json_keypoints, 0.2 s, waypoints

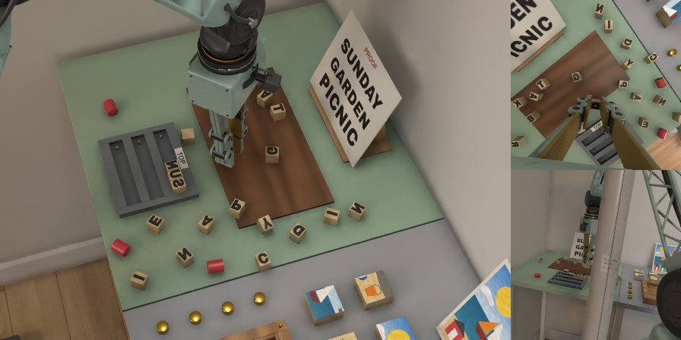R 666 365 80, 0 0 -100, -72 -69 0, 23. Camera 397 -495 1274, 20 55 -81, 94 -33 1
{"arm": {"points": [666.0, 364.7, 199.8, 681.4, 379.6, 79.8, 650.6, 350.1, 79.8]}}

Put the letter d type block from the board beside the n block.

{"arm": {"points": [637.1, 384.9, 206.0, 638.8, 400.6, 86.0, 635.2, 368.9, 86.0]}}
